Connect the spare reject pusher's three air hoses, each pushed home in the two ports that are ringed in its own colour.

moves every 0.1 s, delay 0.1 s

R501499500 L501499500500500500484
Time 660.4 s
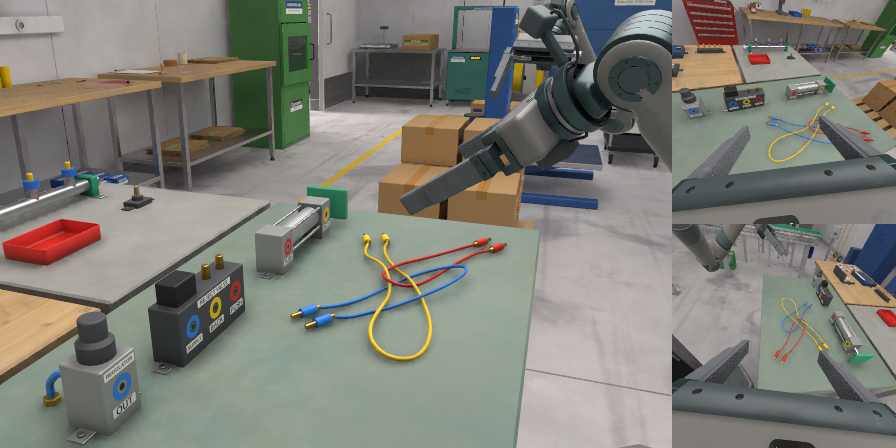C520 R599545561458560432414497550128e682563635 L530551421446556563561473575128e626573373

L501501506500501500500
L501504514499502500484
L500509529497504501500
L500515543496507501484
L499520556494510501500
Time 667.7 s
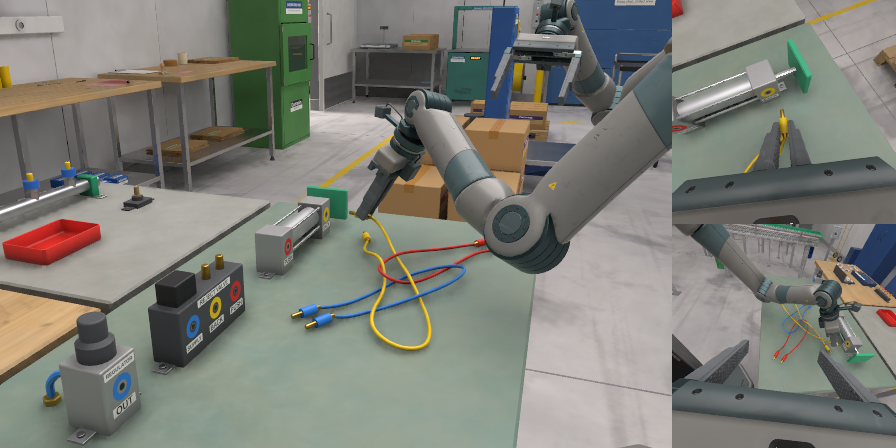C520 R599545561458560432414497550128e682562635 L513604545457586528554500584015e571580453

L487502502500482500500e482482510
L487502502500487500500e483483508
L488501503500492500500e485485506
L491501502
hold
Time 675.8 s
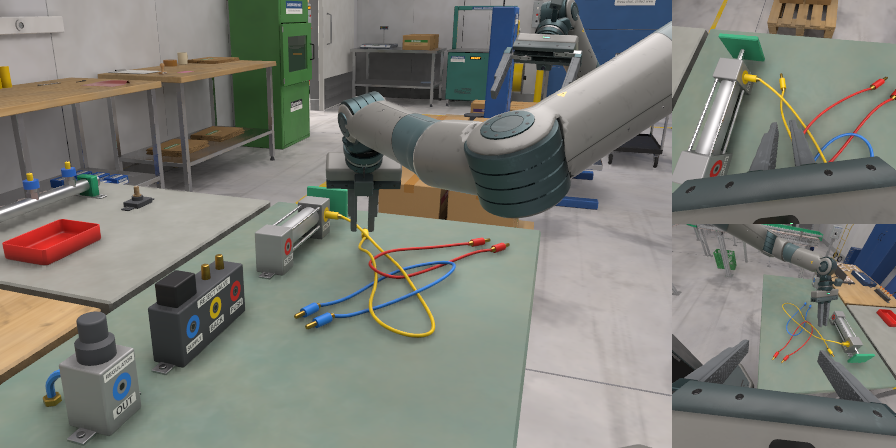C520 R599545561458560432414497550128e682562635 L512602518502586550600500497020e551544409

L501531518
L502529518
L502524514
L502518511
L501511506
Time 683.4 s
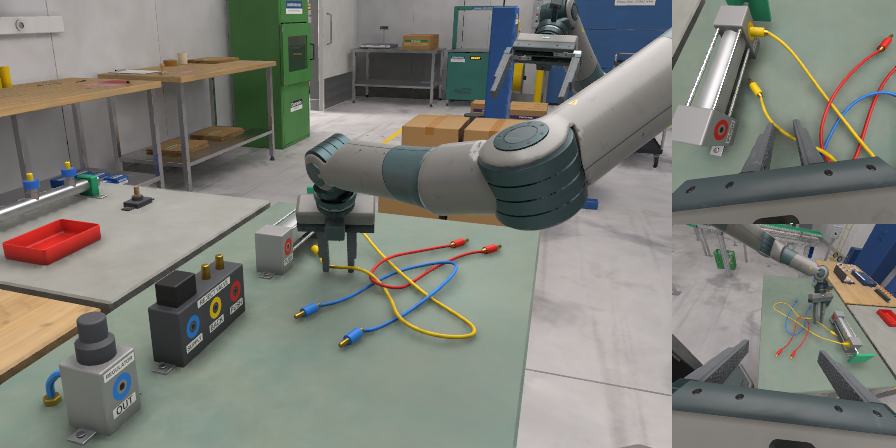C520 R599545561458560432414497550128e682562635 L501614501503586550600500493035e554544403

L505470524500506501500
L507476535500508500500
L507486541500508500500
L507494537500506500500
L505498529500504500500
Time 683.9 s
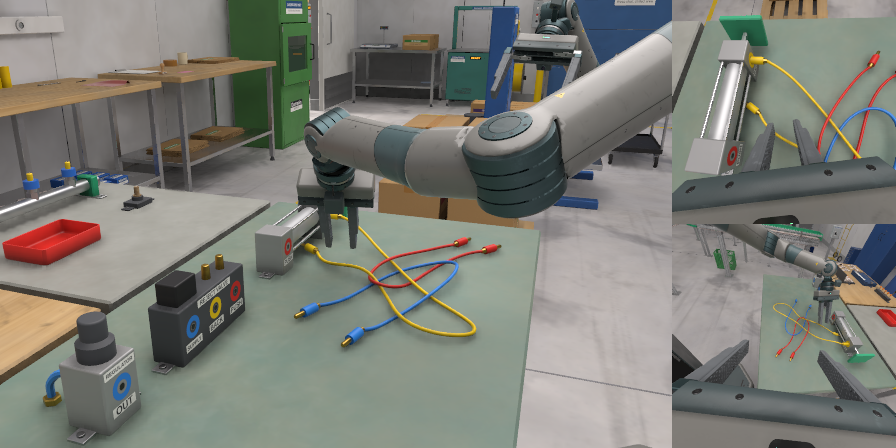C520 R599545561458560432414497550128e682562635 L503606513507586550599500485035e550543412

L504498517
L503499508
hold
hold
hold
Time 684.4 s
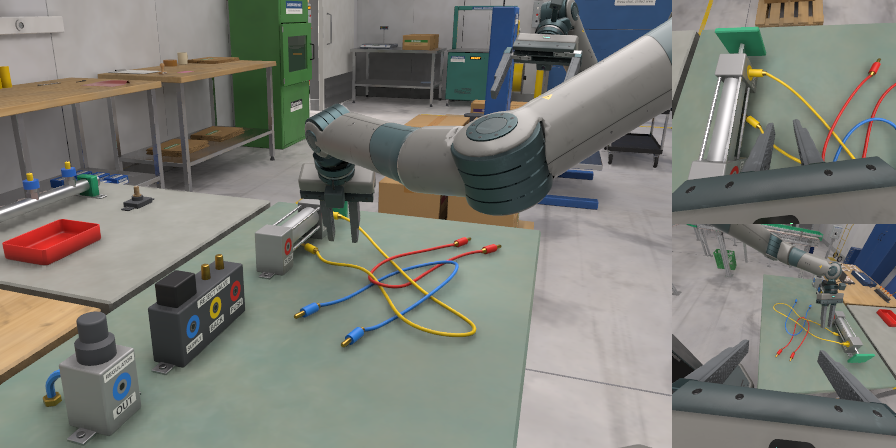C520 R599545561458560432414497550128e682562635 L503606517508586550599500483035e549544415

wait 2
L501498497500497500500
L500497494500494500500
L499495490500488500500
L498493487500483501500
L497493483500478501500
L496492482500475501500
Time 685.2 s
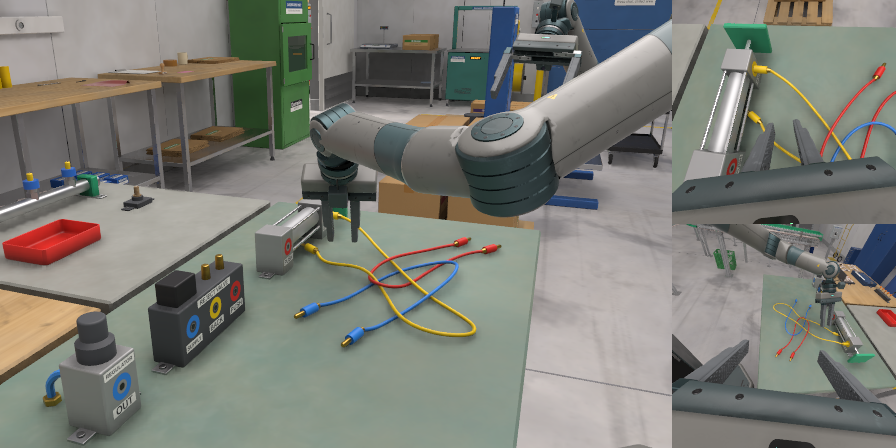C520 R599545561458560432414497550128e682562635 L503605515503586550600500493035e550543411

L496492482500474500500
L497493483501474500500
L496492483501474500500
L497493484501474500500
L497493483500473501500
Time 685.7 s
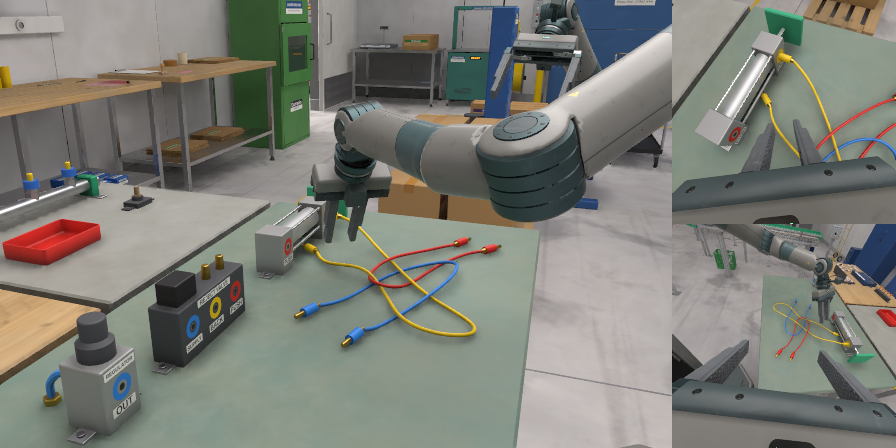C520 R599545561458560432414497550128e682563635 L501603508484586548595501530035e554541401

L497493484500473501500
L497494484500473501500
L497493484500473501500
L497493484501473500500e503502497
L498494483500473500500
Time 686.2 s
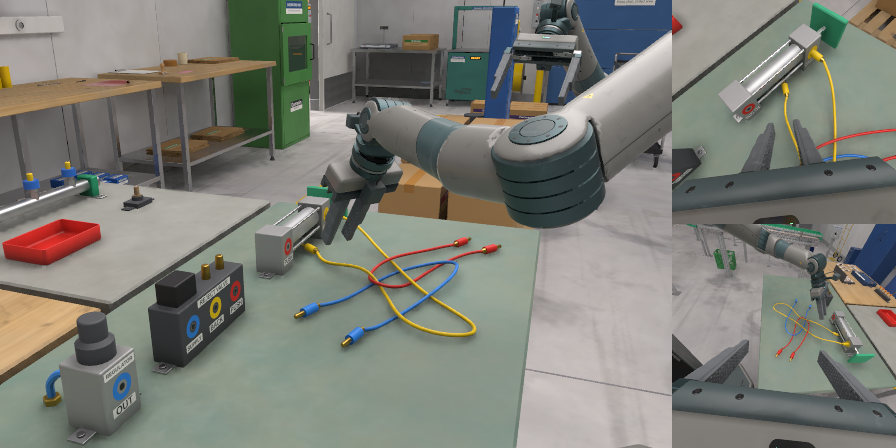C520 R599545561458560432414497550128e682563635 L499601502469586541581502558035e557542397

L498493483500473500500
L498494484500473501500
L498494484500473501500
L498494484500473501500
L498494483500473501500
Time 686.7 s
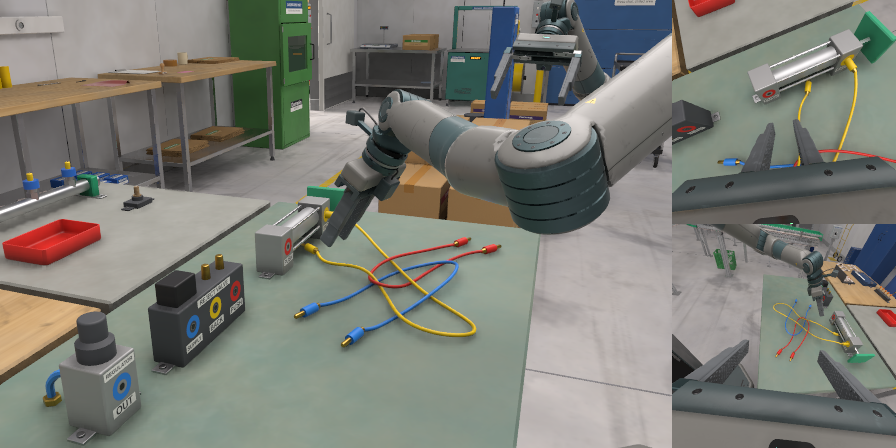C520 R599545561458560432414497550128e682562635 L498599496457586528556501583035e557544397

L499495482500474501500
L499495482500474500500
L499495482500473500500
L499495482500473500500
L499496482500473501500
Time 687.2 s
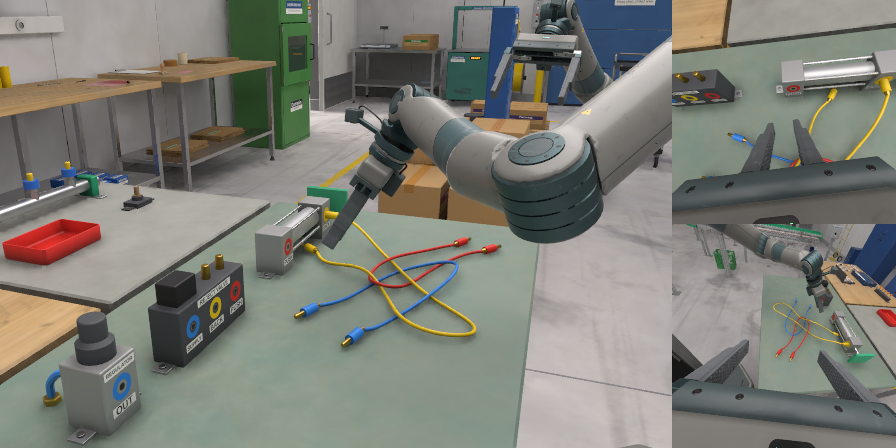C520 R599545561458560432414497550128e682562635 L497597488449586509520501598035e557548402

L499496482500473501500
L500497481500473501500e496507516
L500497481500473501500e492498514
L500497480500473501500e488489512
L499498480500473500500e485482510
